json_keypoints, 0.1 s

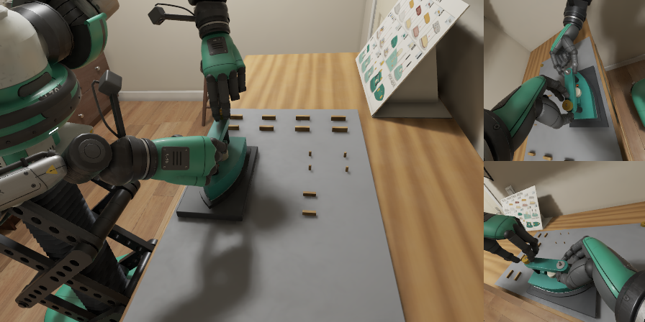R 447 -46 121, 0 82 -58, 100 0 1, 13, tips 15 27 124, 15 64 125, 7 45 63, -10 43 56, -22 42 51. L 444 62 145, 0 1 -100, -36 93 1, 32, tips 15 -23 125, 24 -70 126, 6 -70 125, -10 -40 66, -21 -39 60. Base. Camera 615 -492 442, -19 78 -60, 98 18 -9
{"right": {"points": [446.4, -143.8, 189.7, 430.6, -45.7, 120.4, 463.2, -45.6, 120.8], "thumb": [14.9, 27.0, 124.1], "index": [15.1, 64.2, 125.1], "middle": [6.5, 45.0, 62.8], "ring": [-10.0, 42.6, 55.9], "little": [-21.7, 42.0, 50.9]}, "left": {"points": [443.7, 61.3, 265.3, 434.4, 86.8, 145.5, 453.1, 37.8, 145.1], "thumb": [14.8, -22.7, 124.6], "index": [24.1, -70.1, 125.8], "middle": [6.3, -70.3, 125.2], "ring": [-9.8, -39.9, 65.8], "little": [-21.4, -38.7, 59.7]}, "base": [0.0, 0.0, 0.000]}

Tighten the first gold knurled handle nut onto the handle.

{"right": {"points": [446.6, -144.2, 189.5, 437.1, -46.1, 120.3, 457.1, -46.1, 120.5], "thumb": [16.3, 46.8, 118.1], "index": [18.1, 46.8, 119.2], "middle": [6.5, 45.1, 62.8], "ring": [-10.5, 42.1, 56.4], "little": [-21.3, 42.0, 50.8]}, "left": {"points": [442.6, 60.8, 266.0, 426.6, 81.1, 146.0, 460.3, 41.4, 146.1], "thumb": [15.1, -23.5, 124.7], "index": [24.1, -69.3, 125.7], "ring": [-9.8, -39.8, 65.8], "little": [-21.2, -38.7, 59.7]}, "base": [0.1, -0.1, 0.000]}
